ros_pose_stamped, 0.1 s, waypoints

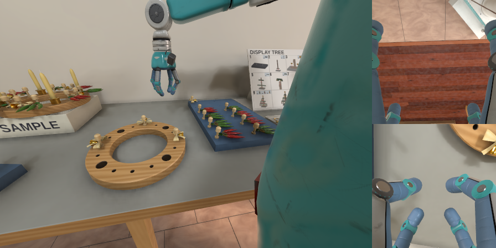R 474 -396 120, -1 0 -100, 96 29 -1, 40, tips 0 -27 123, 26 0 123, 0 27 123, -26 0 123. L 304 347 338, 0 0 -100, 0 -100 0, 126, tips 0 73 123, 73 0 123, 0 -73 123, -73 0 123. Base. Head -53 29. Camera 132 -72 233, 53 -70 -48, -80 -61 0
right_pose: {position: {x: 0.4741, y: -0.3963, z: 0.1198}, orientation: {x: -0.594, y: -0.804, z: 0.001, w: 0.004}}
right_gripper: {position: 0.0401}
right_thumb: {thumb_x: 0.0000, thumb_y: -0.0269, thumb_z: 0.1230}
right_index: {index_x: 0.0263, index_y: 0.0000, index_z: 0.1233}
right_middle: {middle_x: 0.0000, middle_y: 0.0266, middle_z: 0.1232}
right_ring: {ring_x: -0.0263, ring_y: 0.0000, ring_z: 0.1230}
left_pose: {position: {x: 0.3039, y: 0.3467, z: 0.3385}, orientation: {x: 1.000, y: 0.000, z: -0.001, w: 0.001}}
left_gripper: {position: 0.1261}
left_thumb: {thumb_x: 0.0000, thumb_y: 0.0727, thumb_z: 0.1231}
left_index: {index_x: 0.0728, index_y: 0.0000, index_z: 0.1231}
left_middle: {middle_x: 0.0000, middle_y: -0.0728, middle_z: 0.1231}
left_ring: {ring_x: -0.0728, ring_y: 0.0000, ring_z: 0.1231}
base: {forward: 0.0000, left: 0.0000, turn_left: 0.000}
head: {pan: -0.921, tilt: 0.499}

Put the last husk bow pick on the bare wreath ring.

right_pose: {position: {x: 0.4753, y: -0.4651, z: 0.1180}, orientation: {x: -0.774, y: -0.633, z: 0.006, w: 0.004}}
right_gripper: {position: 0.0402}
right_index: {index_x: 0.0259, index_y: 0.0000, index_z: 0.1233}
right_middle: {middle_x: 0.0000, middle_y: 0.0267, middle_z: 0.1231}
right_ring: {ring_x: -0.0259, ring_y: 0.0000, ring_z: 0.1230}
left_pose: {position: {x: 0.3037, y: 0.3470, z: 0.3385}, orientation: {x: 1.000, y: 0.000, z: 0.000, w: 0.000}}
head: {pan: -0.914, tilt: 0.499}
